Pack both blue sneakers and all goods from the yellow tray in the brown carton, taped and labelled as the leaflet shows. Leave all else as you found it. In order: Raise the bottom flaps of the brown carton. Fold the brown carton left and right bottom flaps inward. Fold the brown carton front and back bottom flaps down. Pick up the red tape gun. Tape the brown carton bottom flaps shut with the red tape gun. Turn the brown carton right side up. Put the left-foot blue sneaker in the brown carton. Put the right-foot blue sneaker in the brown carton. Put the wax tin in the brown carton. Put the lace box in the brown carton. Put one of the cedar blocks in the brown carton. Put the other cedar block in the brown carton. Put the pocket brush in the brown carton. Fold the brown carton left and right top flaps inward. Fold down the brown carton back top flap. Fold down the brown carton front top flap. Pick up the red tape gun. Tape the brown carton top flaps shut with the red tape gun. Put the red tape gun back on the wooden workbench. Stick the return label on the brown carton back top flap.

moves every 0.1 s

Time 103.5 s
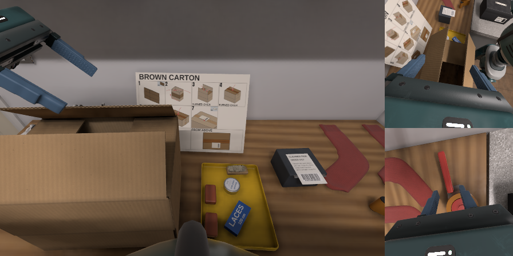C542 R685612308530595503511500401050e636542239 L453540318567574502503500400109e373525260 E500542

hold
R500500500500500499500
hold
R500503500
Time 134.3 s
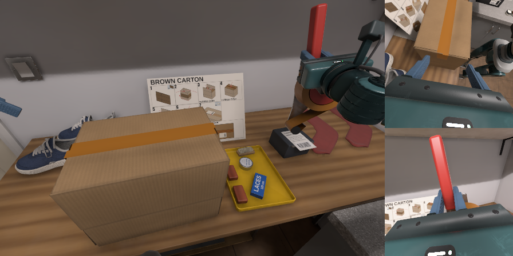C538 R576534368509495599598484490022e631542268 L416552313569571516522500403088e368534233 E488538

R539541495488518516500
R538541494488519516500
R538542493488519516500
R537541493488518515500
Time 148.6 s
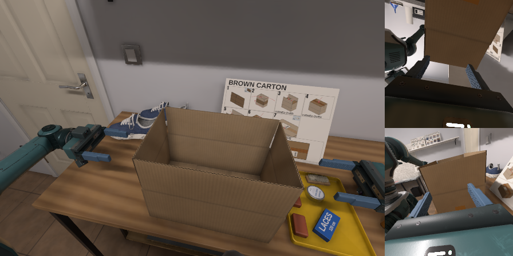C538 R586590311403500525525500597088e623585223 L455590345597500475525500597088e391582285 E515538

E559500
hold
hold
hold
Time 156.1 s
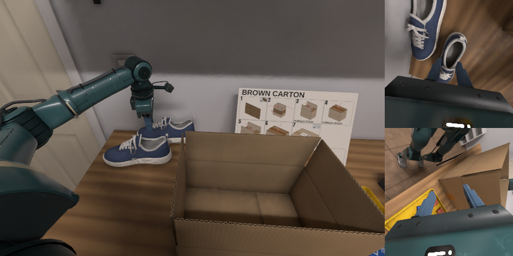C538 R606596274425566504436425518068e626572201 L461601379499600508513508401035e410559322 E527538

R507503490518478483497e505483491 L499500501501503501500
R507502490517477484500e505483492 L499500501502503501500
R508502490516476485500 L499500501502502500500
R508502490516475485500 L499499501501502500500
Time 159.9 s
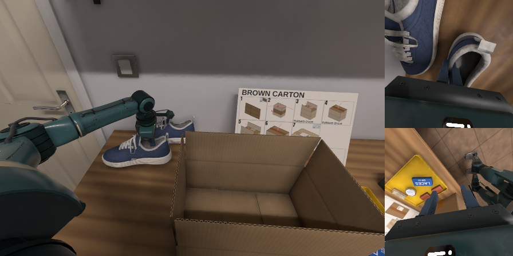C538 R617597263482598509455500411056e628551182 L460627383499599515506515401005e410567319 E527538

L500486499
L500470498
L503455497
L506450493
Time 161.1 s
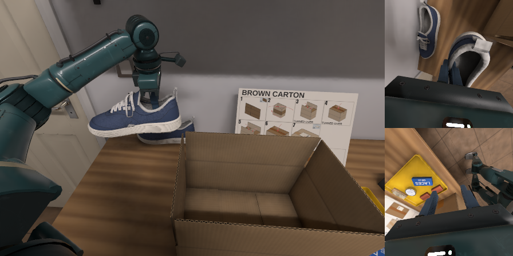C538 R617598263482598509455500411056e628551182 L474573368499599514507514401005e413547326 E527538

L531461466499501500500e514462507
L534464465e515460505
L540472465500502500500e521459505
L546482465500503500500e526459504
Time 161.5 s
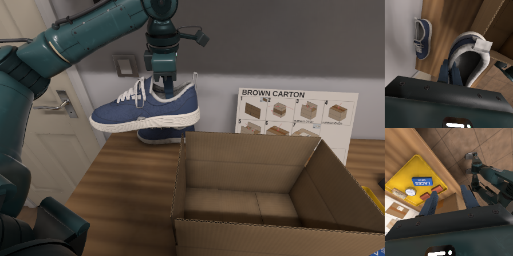C538 R617597263482598509455500411056e628551182 L488558353500599514506514401005e420530329 E527538

L549491466499503500500e533466505
L550496466499503500500e539477507
L551498467499503500500e545485508
L551498467500503500500e548487506
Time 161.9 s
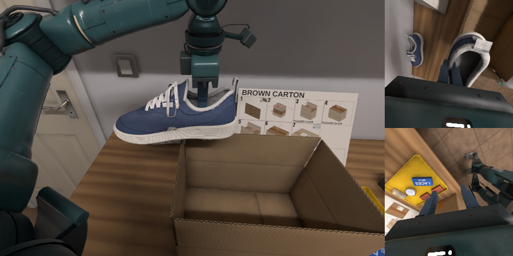C538 R617597263482598509455500411056e628551182 L509556339500599514502514401005e436519331 E527538

L552498467500503500500e550489503
L551498467500504500500e552489499
L550499466499504500500e552489495
L550499467499503500500
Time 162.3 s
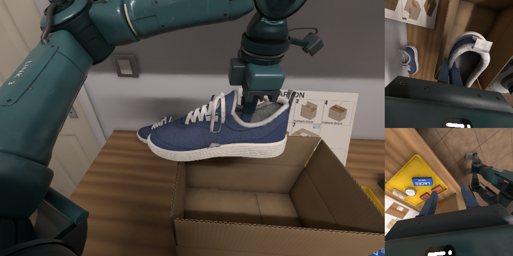C538 R617597263482598509455500411056e628551182 L531555325501599514497514401005e457514331 E527538

L550501467500503500500
L548506468500503500500
L543520471500503500500
L536534476
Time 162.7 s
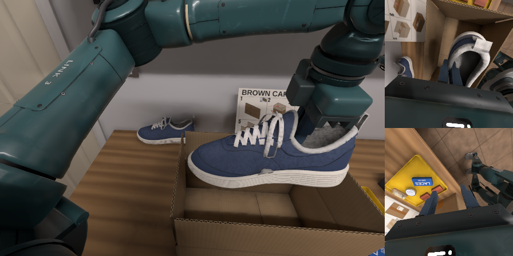C538 R617597263482598509455500411056e628551183 L551559312501599514493514401005e479514327 E527538

L524547484e525519496
L513554491499501501500e516522500
L505558496e509532505
L503558497
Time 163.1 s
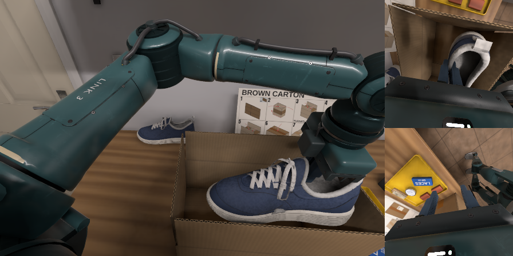C538 R617597263482598510455500411056e628551183 L558581307502599514491514401005e487524326 E527538

L502555497
L502550497
L503546496
L503542496
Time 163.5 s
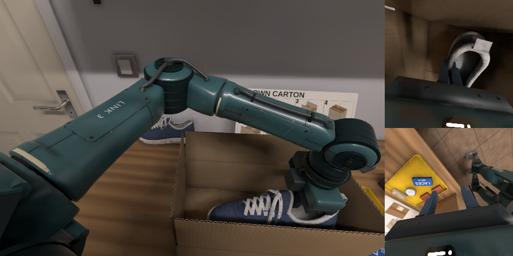C538 R617597263482598509455500411056e628551182 L560604306502599513491514401005e490537327 E527538

L503538497
L503533498e507515496
L502528498
L501523498
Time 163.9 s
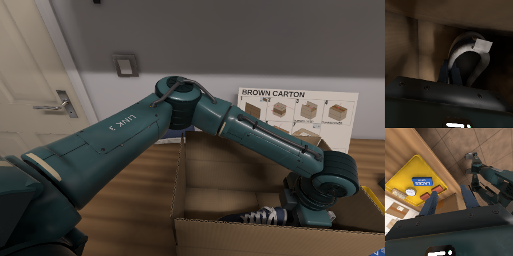C538 R617597263482598509455500411056e628551182 L561619304502599513491513401005e493545325 E527538

L501519499
L500515500
L500508500
hold
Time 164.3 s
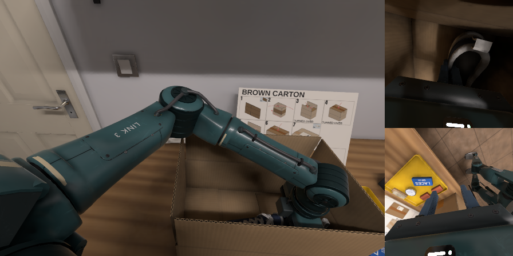C538 R617597263482598510455500411056e628551183 L561625304501599513491514401005e494549324 E527538

L500501500500500500500
hold
hold
L500499500500500500500
hold
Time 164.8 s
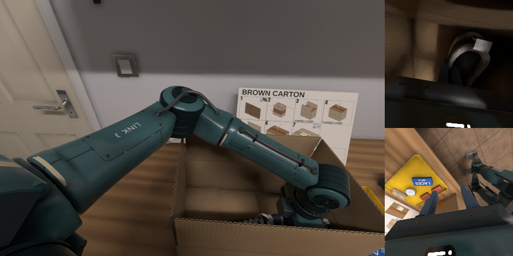C538 R617597263482598509455500411056e628551182 L561625304502599514491514401005e494548324 E527538

hold
hold
L500500500500500500523
hold
hold
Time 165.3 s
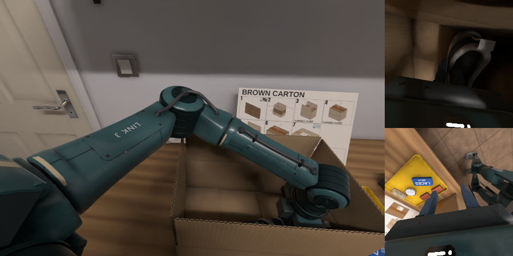C538 R617597263482598510455500411056e628551183 L561625304502599514491514401018e494549324 E527538

hold
hold
hold
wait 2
L500494501
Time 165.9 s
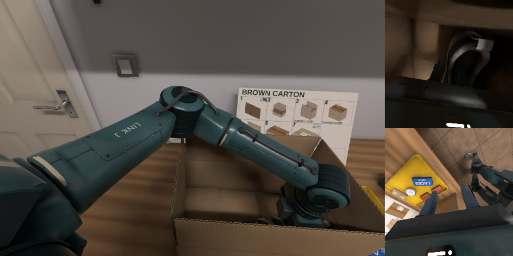C538 R617597263482598509455500411056e628551183 L561625304502599514491514401028e494548324 E527538

L499478502
L499462503
L499454504499500500500
L498451504e494471503
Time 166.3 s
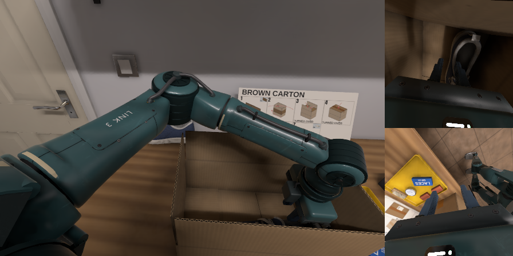C538 R617597263482598510455500411056e628551183 L561609306502599513491513401028e492542326 E527538

L497446505e493468502
L496440505500500500503
L494437505
L491438507500500500504
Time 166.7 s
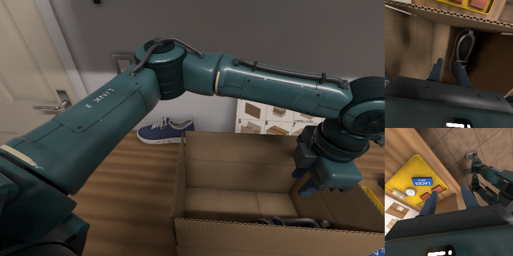C538 R617597263482598509455500411056e628551182 L559583308502599514491514401032e488528327 E527538

L485442513
L475451522e472477506
L464469533499499501500e460485511
L456486541
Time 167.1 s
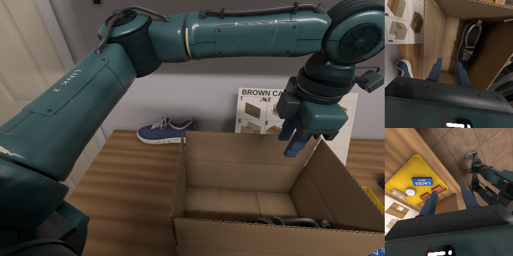C538 R617597263482598510455500411056e628551183 L547565319501599513492513401032e476519330 E527538

L452498544499499500500
L451502544499498500500
L451503544
L452502544499499501500e451506502
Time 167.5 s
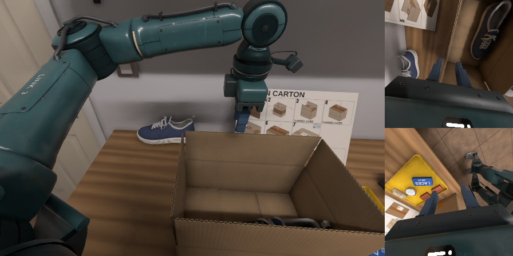C538 R617597263482598510455500411056e628551182 L526566338501599511494511401032e453523334 E527538

L452502544499499501500
L451502544499498500500
L451503544499498500500
L453505545
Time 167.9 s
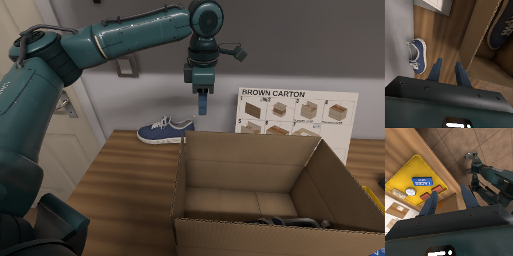C538 R617597263482598510455500411056e628551182 L505567357501600509496509401032e435527333 E527538

L458511546499499501500e476508495
L465521547e485509497
L476532547e496513501
L484542547e505516504
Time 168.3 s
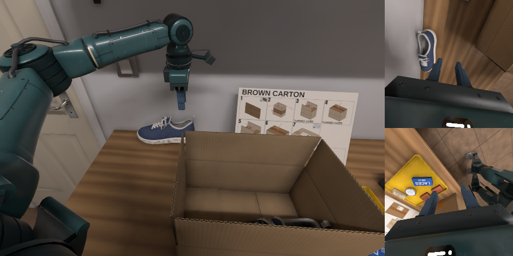C538 R617597263482598510455500411056e628551183 L491577376500600508497508400032e427531332 E527538

L489546547
L490546546
L490545546
L492539539
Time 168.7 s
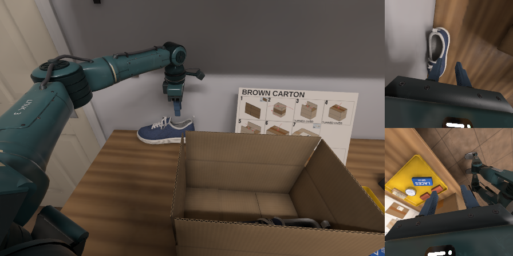C538 R617597263482598510455500411056e628551182 L486597396500600507497507400032e435539335 E527538

L497522521
L501506506
hold
L501500500
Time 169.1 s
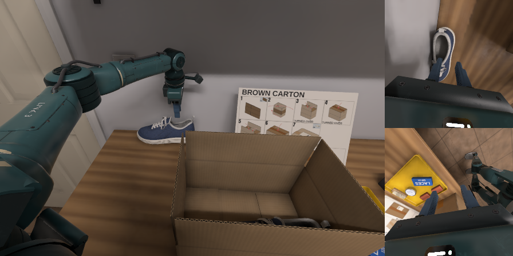C538 R617597263482598510455500411056e628551183 L485600399500600508496508400032e439542336 E527538

L500507501
L500523500500499500500
L500536499
L500539500
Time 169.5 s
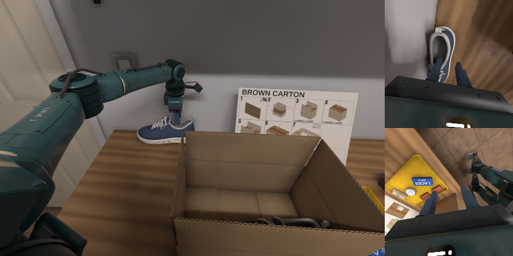C538 R617597263482598510455500411056e628551183 L485611399500600508497508400032e439546336 E527538

L499535501e503512499
L500530501
L500526501
L500525501
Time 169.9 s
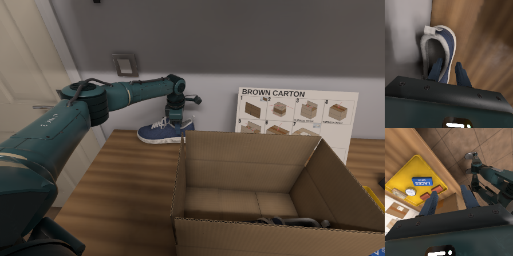C538 R617596263482598510455500411056e628551183 L485623399500600508497508400032e441551336 E527538

L500520502
L501511501
hold
hold
